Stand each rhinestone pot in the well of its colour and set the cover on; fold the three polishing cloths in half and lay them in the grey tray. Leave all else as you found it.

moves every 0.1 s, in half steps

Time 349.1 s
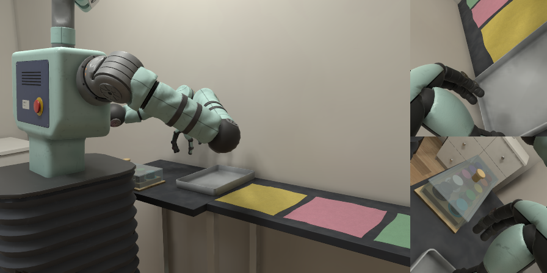C511 R484572578500600500420500559050t512508604i518570606m503571605e513544499 L506572613500600500410500544050t513492604i518429606m504430605e412543615

B514437471
B514437471
B514438472
B514441473
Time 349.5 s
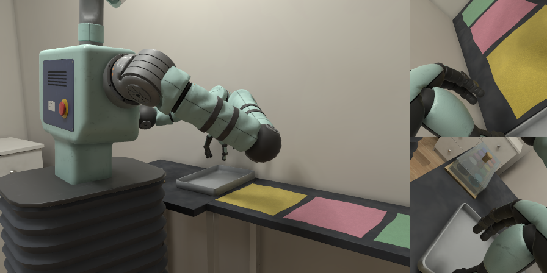C511 R513572555500600500425499566050t512508604i518570606m503571605e534544474 L538572588500600500415500552050t513492604i518429606m504430605e444544598

B513446475
B511454479
B509462483
B506472487
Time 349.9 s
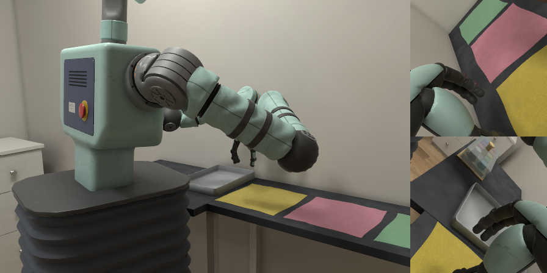C511 R531572538500600501429499570050t512508604i518570606m503571605e549544454 L557572570500600500418499557050t513492604i518429606m504430605e467544584

B504482492
hold
hold
hold
